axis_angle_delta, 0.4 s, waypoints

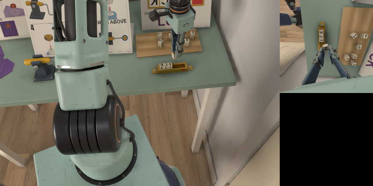R 352 -354 905, 0 0 -100, 100 -2 0, 17. Base. Camera -209 -38 1560, 55 -15 -82, -37 -92 -8

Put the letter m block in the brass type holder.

position: -2.1 0.9 -0.7; rotation: -0.02 0.03 -1.00 17.7; gripper: 0.9
base: 0.0 0.0 0.0
